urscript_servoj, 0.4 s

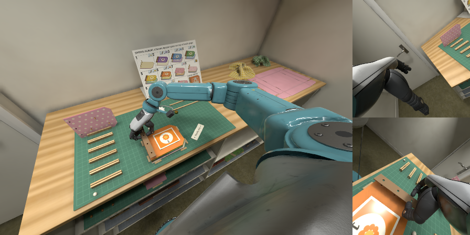R joints 71 43 -73 95 95 -60 -38, 477 -123 56, -6 1 -100, 14 99 0, 10, tips 18 29 107, 18 64 108, 6 44 63. L joints 25 83 33 123 92 -104 30, 361 417 363, 0 0 -100, -100 0 0, 96, tips 15 12 123, 21 -106 124, 4 -106 125. Torso joints 287. Base. Head -37 47. Camera 140 -48 522, 54 -41 -73, -60 -80 0
servoj([1.2331, 0.7464, -1.2746, 1.6611, 1.6546, -1.0558, -0.6638]) # right
rq_move(229) # right
set_thumb([0.018, 0.029, 0.107]) # right
set_index([0.018, 0.064, 0.108]) # right
set_middle([0.006, 0.044, 0.063]) # right
servoj([0.4426, 1.4517, 0.5726, 2.1434, 1.5982, -1.8201, 0.5233]) # left
rq_move(0) # left
set_thumb([0.015, 0.012, 0.123]) # left
set_index([0.021, -0.106, 0.124]) # left
set_middle([0.004, -0.106, 0.125]) # left
set_torso([0.287])
set_base([0.000, 0.000, 0.0000])
set_head([-0.6441, 0.8213])

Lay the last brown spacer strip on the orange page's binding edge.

servoj([1.2206, 0.7195, -1.2755, 1.5970, 1.6889, -1.0805, -0.6798]) # right
rq_move(255) # right
set_thumb([0.019, 0.039, 0.102]) # right
set_index([0.019, 0.054, 0.103]) # right
set_base([0.000, 0.000, 0.0003])
